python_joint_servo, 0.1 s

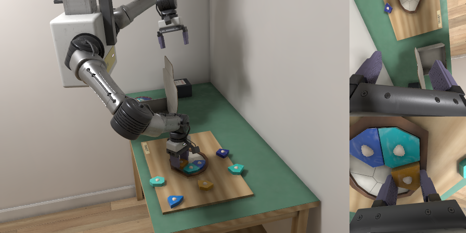R joints 63 55 -105 115 58 -65 -73, 377 -266 49, 0 0 -100, -62 -79 0, 45. L joints 116 27 -93 125 -75 71 -5, 369 10 456, 13 -24 -96, -96 20 -18, 94. Torso joints 512. Base. Camera 437 -1509 877, -5 89 -45, 100 3 -5
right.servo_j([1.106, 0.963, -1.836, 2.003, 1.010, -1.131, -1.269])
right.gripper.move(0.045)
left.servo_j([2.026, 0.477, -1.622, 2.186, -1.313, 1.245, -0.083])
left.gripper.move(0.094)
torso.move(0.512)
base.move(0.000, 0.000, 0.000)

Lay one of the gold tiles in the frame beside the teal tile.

right.servo_j([1.099, 0.959, -1.838, 1.993, 1.004, -1.123, -1.271])
right.gripper.move(0.037)
